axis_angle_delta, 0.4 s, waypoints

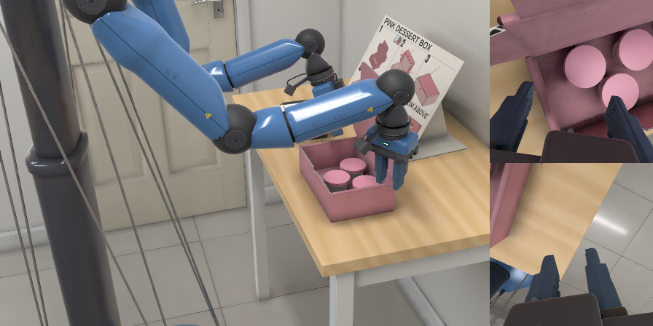R 619 -131 179, 2 13 -99, 77 -64 -6, 30. L 545 204 138, 31 -20 -93, -23 -96 13, 75. Base. Camera 378 -1392 966, -4 86 -50, 100 2 -6

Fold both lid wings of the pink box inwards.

right position: 3.1 5.9 5.0; rotation: 0.12 -0.11 0.99 29.8
left position: -2.2 7.9 2.1; rotation: -0.25 -0.31 -0.92 27.8; gripper: 3.0
base: 0.0 0.0 0.0
